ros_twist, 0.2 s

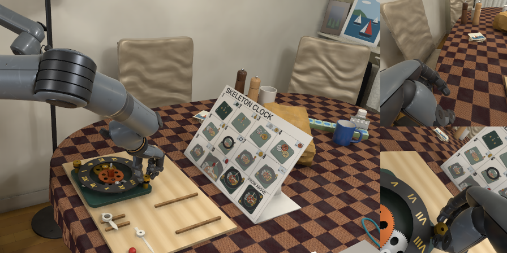R 543 -273 68, 1 -2 -100, 98 22 0, 20, tips 17 28 124, 25 65 125, 6 64 124, -13 41 67. L 496 167 175, 18 -51 -84, -87 -48 10, 13, tips 16 -26 123, 25 -67 125, 6 -43 74, -13 -40 67. Base. Camera -12 -1092 736, 59 68 -44, 79 -61 11

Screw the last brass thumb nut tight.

right_twist: {linear: {x: -0.003, y: -0.004, z: 0.000}, angular: {x: 0.00, y: 0.00, z: -0.24}}
right_gripper: {position: 0.016}
right_thumb: {thumb_x: 0.000, thumb_y: -0.015, thumb_z: 0.000}
right_index: {index_x: 0.004, index_y: 0.016, index_z: -0.004}
right_middle: {middle_x: 0.000, middle_y: -0.012, middle_z: 0.000}
right_ring: {ring_x: 0.000, ring_y: 0.000, ring_z: 0.000}
left_twist: {linear: {x: 0.000, y: 0.000, z: 0.000}, angular: {x: 0.00, y: 0.00, z: 0.00}}
left_gripper: {position: 0.014}
left_thumb: {thumb_x: 0.000, thumb_y: 0.000, thumb_z: 0.000}
left_index: {index_x: 0.000, index_y: 0.000, index_z: 0.000}
left_middle: {middle_x: 0.000, middle_y: 0.000, middle_z: 0.000}
left_ring: {ring_x: 0.000, ring_y: 0.000, ring_z: 0.000}
cmd_vel: {linear: {x: 0.000, y: 0.000}, angular: {z: 0.00}}
